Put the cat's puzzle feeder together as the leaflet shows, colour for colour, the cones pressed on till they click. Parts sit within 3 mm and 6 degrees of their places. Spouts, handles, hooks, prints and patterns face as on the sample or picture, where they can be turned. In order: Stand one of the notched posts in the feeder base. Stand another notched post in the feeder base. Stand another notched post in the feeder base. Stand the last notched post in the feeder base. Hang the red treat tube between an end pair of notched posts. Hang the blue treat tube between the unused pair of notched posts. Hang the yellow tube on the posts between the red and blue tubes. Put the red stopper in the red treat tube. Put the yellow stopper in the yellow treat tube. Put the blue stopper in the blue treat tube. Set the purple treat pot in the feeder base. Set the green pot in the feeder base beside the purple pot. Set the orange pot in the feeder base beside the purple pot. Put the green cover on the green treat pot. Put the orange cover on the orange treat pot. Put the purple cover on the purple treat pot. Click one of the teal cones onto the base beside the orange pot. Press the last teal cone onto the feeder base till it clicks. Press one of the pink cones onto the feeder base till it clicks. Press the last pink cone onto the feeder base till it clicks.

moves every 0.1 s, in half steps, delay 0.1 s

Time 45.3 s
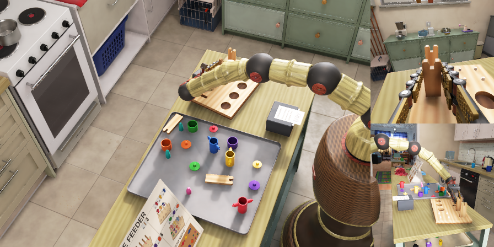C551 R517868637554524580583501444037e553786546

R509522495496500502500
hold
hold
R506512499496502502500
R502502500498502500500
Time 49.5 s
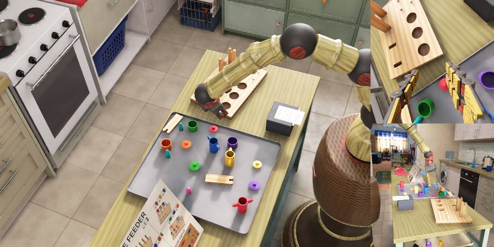C551 R512859556513588545550533420057e578724511

R498508383475526530500
R498510383473526529500
R498512383473528527500
R499514385473528525500
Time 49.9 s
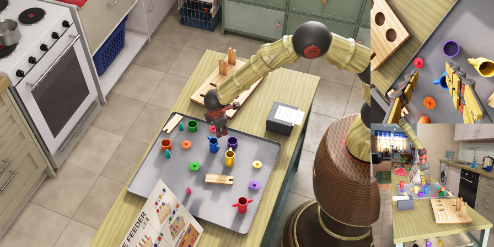C551 R511861532500596528528527408057e585719504

R497518385474528523500
R499522387474528521500
R499528389476528520500
R498534397476528516500
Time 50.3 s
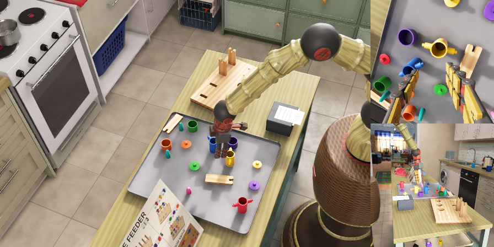C551 R511865509489599513506514401057e588718498

R501540414479526512500
R500538444483522506500
R501532472490516503500
R501516490494508501500
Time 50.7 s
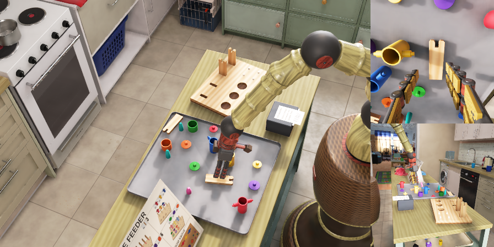C551 R511873493484599504489502401057e585722495

hold
hold
hold
R500498502
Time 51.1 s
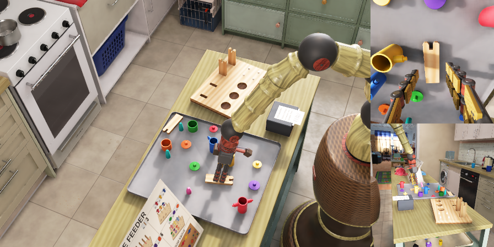C551 R511874493484599502487500401057e585722495

R500500502500500500493
R500512502
R502526502
R502538502
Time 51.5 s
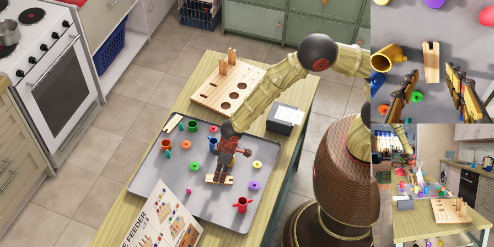C551 R511876493484599503487500401056e583724494

R502540502500500502500
R504536502
R504526502
R502512502
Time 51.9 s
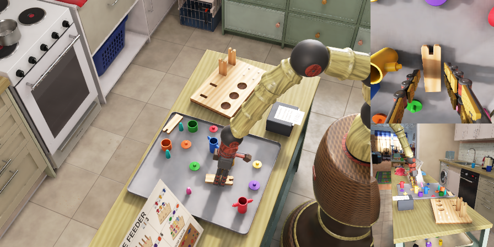C551 R511885493483599503486500401050e579729494

hold
hold
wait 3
R504496504
hold
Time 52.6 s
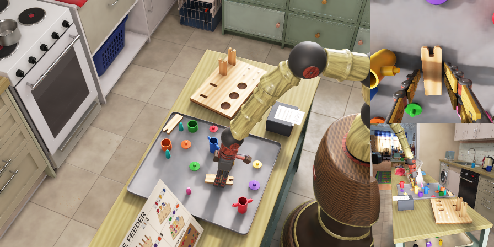C551 R511886493483599503487500401050e579729494

hold
hold
R502496502500500500477
hold
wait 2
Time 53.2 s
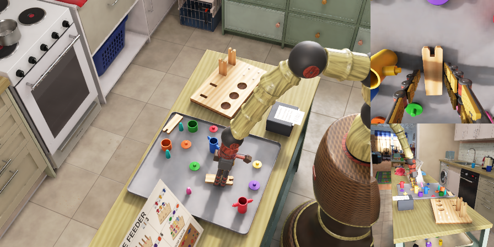C551 R511886493483599503487500401050e579729495

hold
hold
hold
hold
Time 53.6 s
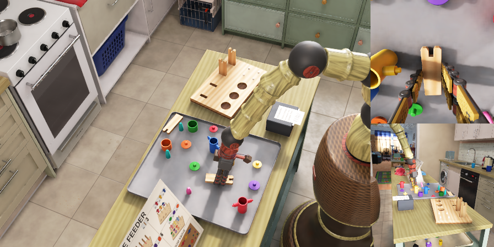C551 R511886493483599503487500401037e579729495

hold
hold
hold
hold
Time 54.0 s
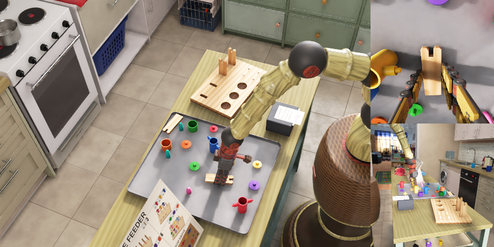C551 R511886493483599503487500401037e579729495

hold
hold
R502474500
R502448502500496500500
R499416508500488500500
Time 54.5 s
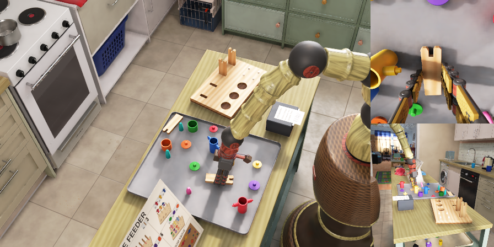C551 R511883493483599503487500401037e581726495

R502402518498480500500
R498400540498476500500
R498414564500476500500
R495438590500476500500
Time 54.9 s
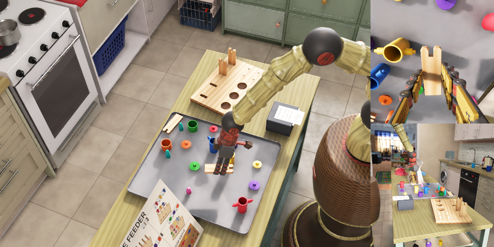C551 R511865498483598499501500400037e591716500

R496460604500476498500
R495478612500476498500
R495486614502474500500
R497494614502474498500
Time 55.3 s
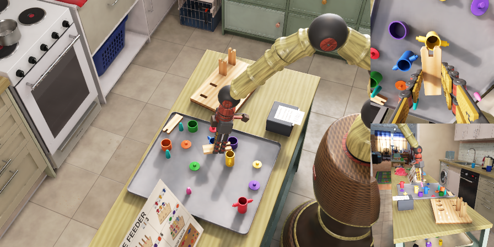C551 R509858519484599496518499402037e593715510

R499498612505476492500
R499504612511476475500
R499506612519474456500
R497508614526474446500
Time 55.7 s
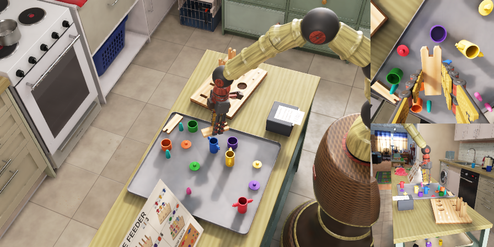C551 R509858542495600497536499407037e584722520

R499508614528476444500
R501508615531476447500
R503508613533474447500
R501508613537474449500
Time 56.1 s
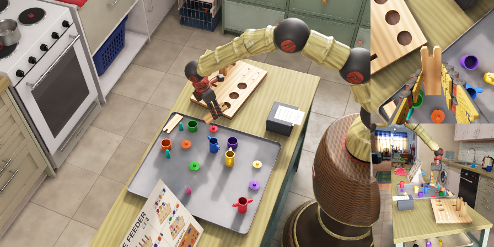C551 R507860566532593517551499414037e566739527

R499510612539474450500
R497510612541474452500
R499512610543472454500
R497512610545472456500
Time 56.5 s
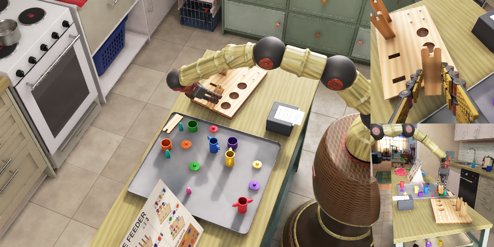C551 R507862589555570545565498424037e553762530

R497512610546472458500
R495516606548472461500
R496516596546474464500
R497516570537478474500
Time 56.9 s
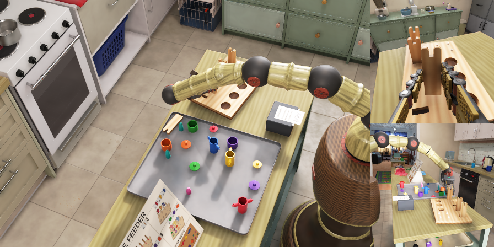C551 R505866612560536572577499436037e547787534

R498512544526484483500
R498506520515490491500
hold
hold
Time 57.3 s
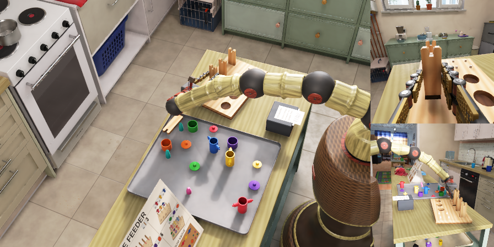C551 R505869621556517581582499443037e547796536

hold
hold
hold
R502496496
R503494494
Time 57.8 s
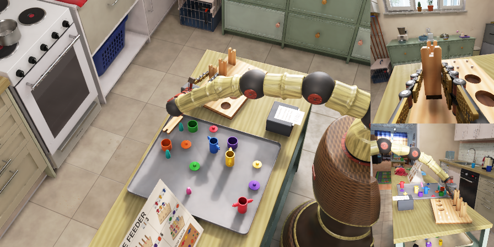C551 R504869621556517581582500443037e547796536

hold
hold
hold
R502504498504500498500
